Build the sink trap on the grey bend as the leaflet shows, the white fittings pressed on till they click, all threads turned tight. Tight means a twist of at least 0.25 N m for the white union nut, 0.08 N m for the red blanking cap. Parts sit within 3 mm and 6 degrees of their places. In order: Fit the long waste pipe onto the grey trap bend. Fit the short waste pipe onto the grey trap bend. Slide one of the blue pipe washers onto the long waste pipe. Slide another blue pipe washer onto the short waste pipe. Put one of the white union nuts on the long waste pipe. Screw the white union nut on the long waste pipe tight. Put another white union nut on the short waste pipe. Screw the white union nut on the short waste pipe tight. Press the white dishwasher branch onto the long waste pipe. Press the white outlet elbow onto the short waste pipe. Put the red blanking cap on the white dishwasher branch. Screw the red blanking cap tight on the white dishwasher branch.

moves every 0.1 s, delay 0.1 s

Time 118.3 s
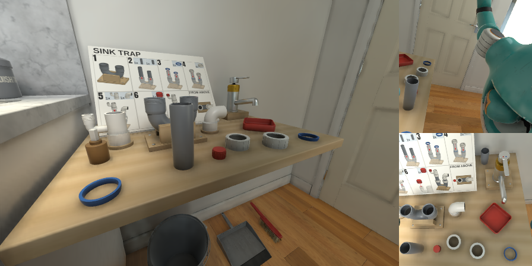C518 R546426338465573558589506546126t500425646i512574647m488574647e616437293 L441456262596507528529475408126t500575645i512426647m488426647e388509197 E459519

hold
R501497499e501496496 L500497500
R501490499e504488490 L501490499e504494505
R502482498501500501500e505478487 L501481499501500501500e508487508
R502475498e506472487 L501475499e508480507
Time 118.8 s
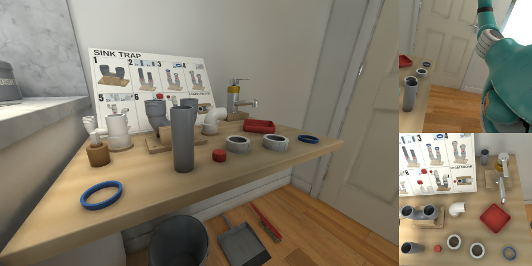C518 R547425337465573559589506546126t500425646i512574647m488574647e618436290 L441455262596507528529476407126t500575645i512426647m488426647e390510198 E459519

R502471498501500501500e504469490 L501471498e507475506
R501474498e504472492 L501474499500500500500e507476503
R501479499e505474492 L501479500501500501500e508477500
R501480499e506474493 L501480499e509478498
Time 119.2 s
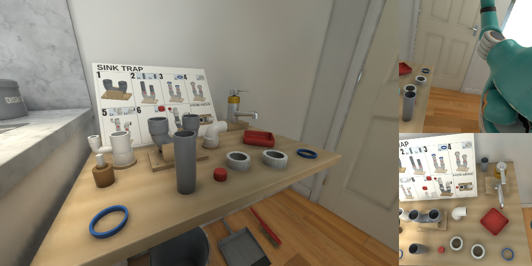C518 R549425335464572560589506546126t500425646i512574647m488574647e621435285 L443455260596508528529477407126t500575645i512426647m488426647e394511199 E459519

R500480499e506473493 L500480499e510477497
R500481500e506473494 L500482500e511477496
R499484502e506473495 L499484501e513478496
R497489504499500499500e506473496 L498489502499500499500e515480494
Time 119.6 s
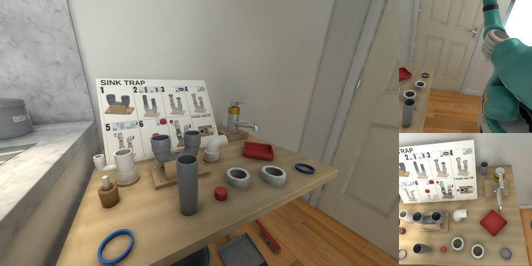C518 R550429334464572559589506546126t500425646i512574647m488574647e624435281 L443459259596508528529477407126t500575645i512426647m488426647e400513197 E459519

R495498505e503480497 L498498503498500498500e513489495
R496503504499500499500e500491499 L498505503
hold
R500498500
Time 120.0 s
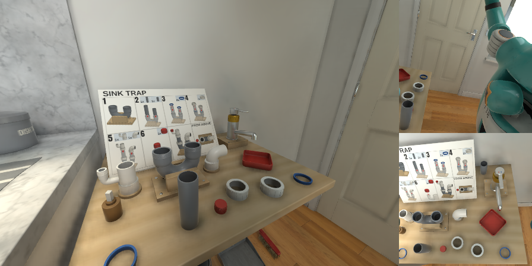C518 R548435336466574558589506546126t500425646i512574647m488574647e625435281 L443465260596506528528474408126t500575645i512426647m488426647e404516195 E459519

hold
hold
B499499501
B498495503
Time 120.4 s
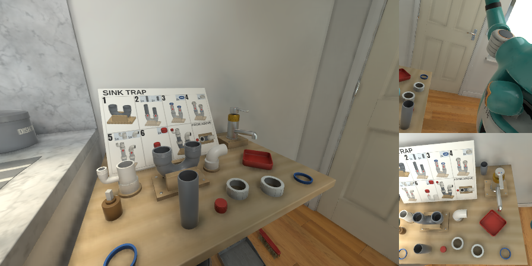C518 R548434336465573558589506546126t500425646i512574647m488574647e625435281 L443464260596507528529475408126t500575645i512426647m488426647e403516195 E459519

B497490506
B496485508
B494481511
B493477514
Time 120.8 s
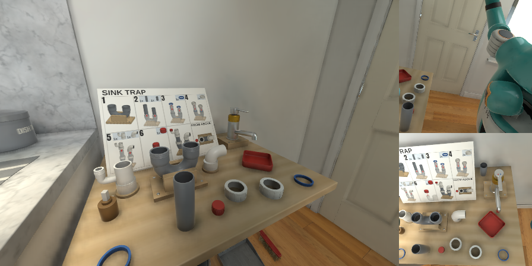C518 R548434336465573559589506546126t500425646i512574647m488574647e625435281 L443464260596507528529475408126t500575645i512426647m488426647e403516195 E459519

B492474516
B491471517
B490468519
B489465521
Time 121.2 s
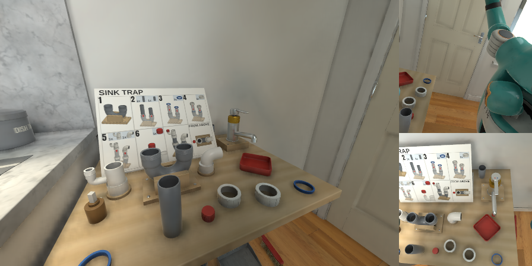C518 R548434335465573559589506546126t500425646i512574647m488574647e625435281 L443464260596507528529475408126t500575645i512426647m488426647e404516195 E459519

B489463521
B489463522
B489463522
B489464522
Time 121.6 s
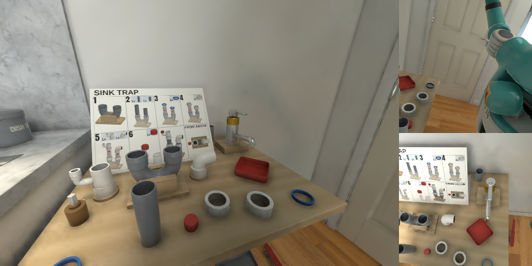C518 R548434336465573559589506546126t500425646i512574647m488574647e625435281 L443464260596507528529475408126t500575645i512426647m488426647e403516195 E459519

B489465521
B490466520
B491468519
B491471517
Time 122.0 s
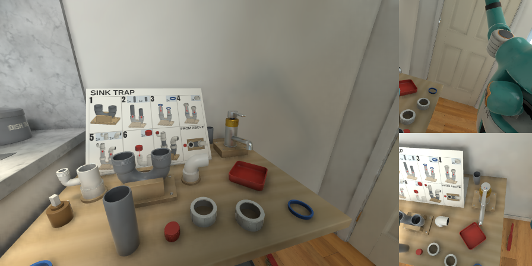C518 R548434335465573559589506546126t500425646i512574647m488574647e625435281 L443464260596507528529475408126t500575645i512426647m488426647e403516195 E459519

B492474515
B493478513
B494483511
B496487508
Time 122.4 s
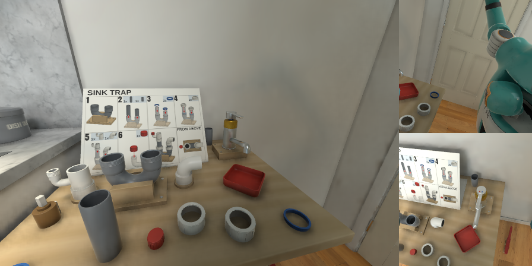C518 R548434336465573558589506546126t500425646i512574647m488574647e625435280 L443464260596507528529475408126t500575645i512426647m488426647e403516195 E459519

B498491505
hold
hold
hold
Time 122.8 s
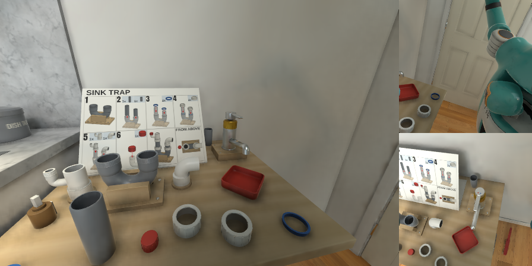C518 R548434336465573558589506546126t500425646i512574647m488574647e625435280 L443464260596507528529475408126t500575645i512426647m488426647e403516195 E459519

hold
hold
hold
hold
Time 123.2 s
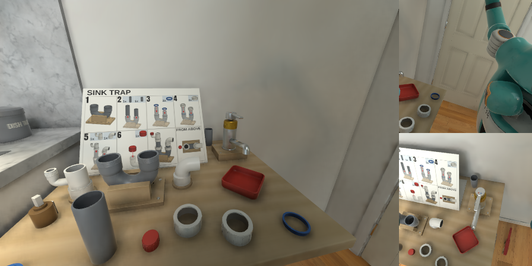C518 R548434335465573559589506546126t500425646i512574647m488574647e625435280 L443464260596507528529475408126t500575645i512426647m488426647e403516195 E459519

hold
E505503
E526513
E555526
E577537
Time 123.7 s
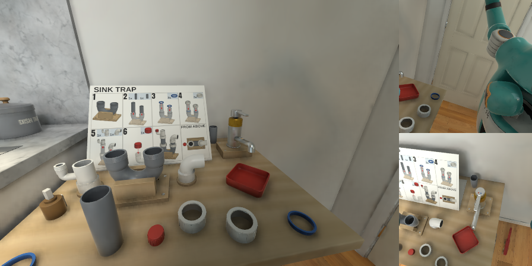C520 R558433331471573562593506537126t500425646i512574647m488574647e629434269 L446463265598507519520475405126t500575645i512426647m488426647e401515204 E465521

E581539
E562530
hold
hold
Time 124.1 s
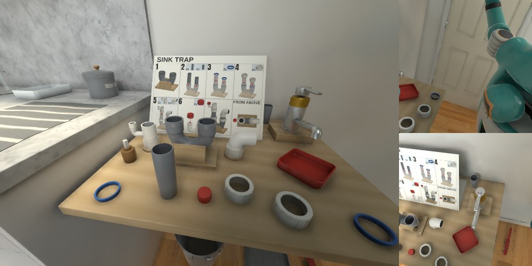C528 R585430311490573567599506509126t500425646i512574647m488574647e636431231 L459460280599507490492475403126t500575645i512426647m488426647e398512235 E481529

hold
hold
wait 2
R500498500t500501500i500499500m500499500 L501502501t500499500i500501500m500501500
R500487501499500500500t500509500i500491500m500491500 L505510504500497504500t500491500i500509500m500509500
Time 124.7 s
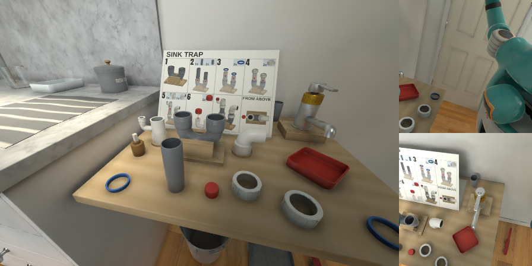C529 R587429309491573568600506507126t500425646i512574647m488574647e636431229 L460460281599507488490475404126t500575645i512426647m488426647e399511237 E482530

R500479503498501500500t500512500i500488500m500488500 L511521508500494508500t500488500i500512500m500512500
R502497515497502500500t500511500i500489500m500489500 L516531513501492512500t500489500i500511500m500511500
R503521527496502499500t500508499i500490499m500490499 L520538516501491514500t500492500i500511500m500511500
R503535531496502499500t500507500i500489500m500489500 L522540516501489515500t500493500i500511500m500511500
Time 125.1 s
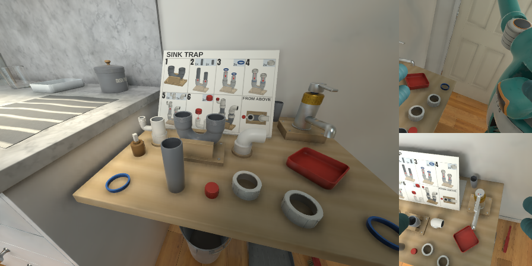C529 R587427314492576565600506506107t500437646i512561647m488561647e635431239 L466471285598520498503476403107t500563646i512439647m488439647e398513234 E482530

R503541531496502499500t500506500i500489500m500489500 L522540516501489516500t500494500i500511500m500511500
R504542530497502499500t500506500i500488500m500488500 L522540516502489516500t500494500i500511500m500511500
R504543531497502499500t500507500i500489500m500489500 L522541517502489515500t500493500i500511500m500511500
R503543531497501500500t500508500i500496500m500496500 L522541517501489515500t500493500i500504500m500504500
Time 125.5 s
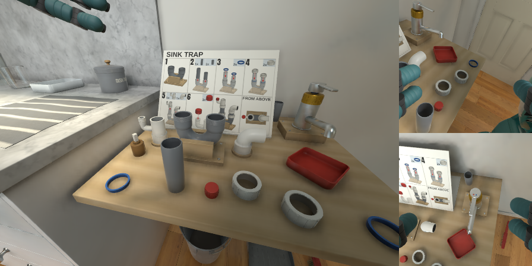C529 R589444327495579561600504502086t500445646i512548647m488548647e635432242 L475489293590542514524481405087t500555646i512452647m488452647e398514234 E482530

R503543531497501500500t500508500i500496500m500496500 L522541517501488515500t500492500i500504500m500504500
R504542530497502499500t500509500 L522540516502488515500t500492500i500503500m500503500
R503542530497502499500t500505500i500492499m500492499 L521540515502489515500t500499500i500504500m500504500e513505509
R503542530497502499500t500499500i500499500m500499500 L519537515501490514500t500487499i500514499m500514499e516506511
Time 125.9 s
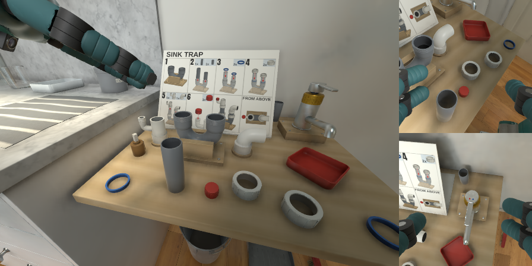C529 R591463341497583556600504500071t500455646i512543647m488543647e634436252 L485508300574560529543490410072t500546646i512457647m488457647e402515236 E482530

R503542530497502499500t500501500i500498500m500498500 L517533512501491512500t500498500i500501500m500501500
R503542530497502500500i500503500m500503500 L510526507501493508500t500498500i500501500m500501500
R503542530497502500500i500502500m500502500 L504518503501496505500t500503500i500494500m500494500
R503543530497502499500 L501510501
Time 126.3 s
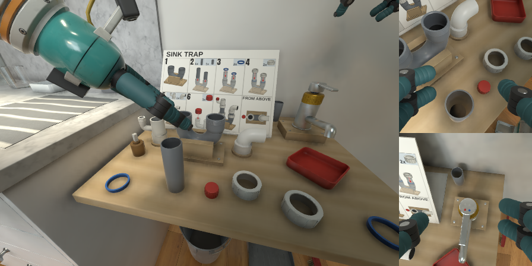C529 R592482354499586552600504497068t500456646i512541647m488541647e632445264 L490521305561570537553499415064t500542646i512462647m488462647e406517239 E482530

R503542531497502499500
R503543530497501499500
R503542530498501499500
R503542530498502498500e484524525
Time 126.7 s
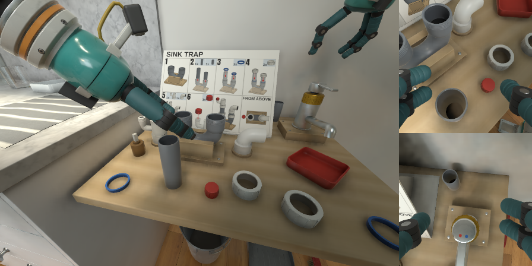C529 R594501368500588547600502495069t500456646i512542647m488542647e627458276 L490523305560571538554500416068t500543646i512459647m488459647e407518238 E482530

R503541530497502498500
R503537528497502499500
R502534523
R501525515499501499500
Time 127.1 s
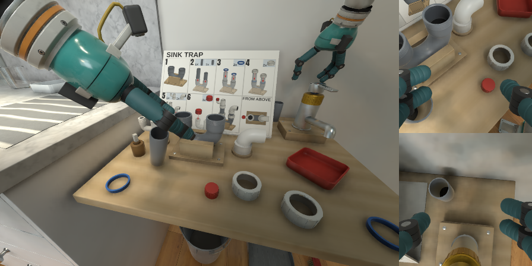C529 R595518380503590543600501492069t500456646i512542647m488542647e619468287 L490523305560571538554500416068t500543646i512459647m488459647e407518238 E482530

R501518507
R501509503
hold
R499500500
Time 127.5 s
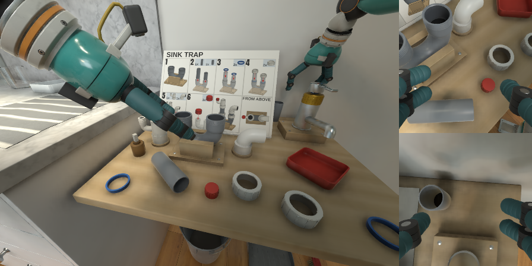C529 R596525383504591542600500491069t500456646i512542647m488542647e617470289 L490523305560571538554500416068t500543646i512459647m488459647e407518238 E482530

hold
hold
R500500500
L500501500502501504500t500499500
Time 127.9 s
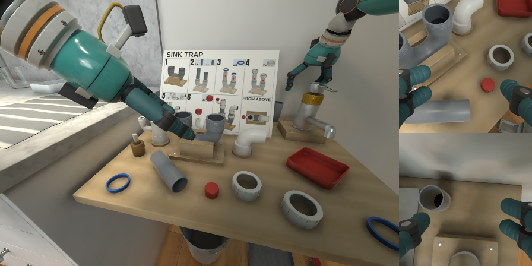C529 R596525383504591542600500491069t500456646i512542647m488542647e617471289 L490523305560571538554500416068t500543646i512459647m488459647e407518238 E482530

L500504500506505510500
L500507499510509517500
L500509499513513523500
L500509500514515526500
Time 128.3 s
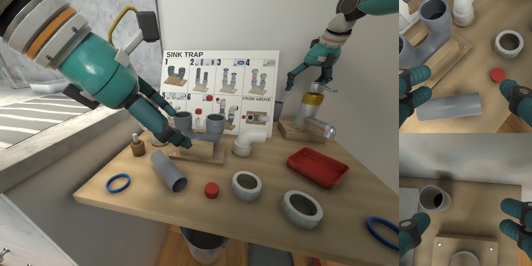C529 R596525383504591542600500491069t500456646i512542647m488542647e617471289 L490526305547578542540524411067t500543646i512459647m488459647e406512243 E482530

L500510500512516528500e506481520
L500510500510517528500e509480522
L501510500508518528500e511478523
L500510500506518529500e514477523
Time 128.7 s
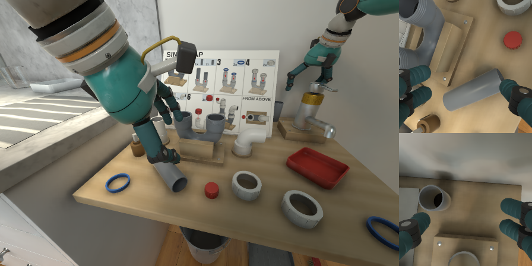C529 R596525383504591542600500491069t500456646i512542647m488542647e617470289 L489531305523585547501548412067t500543646i512459647m488459647e409503252 E482530

L500510499505518529500
L501511499503518529500
L501511500501518529500
L501511500499518528500
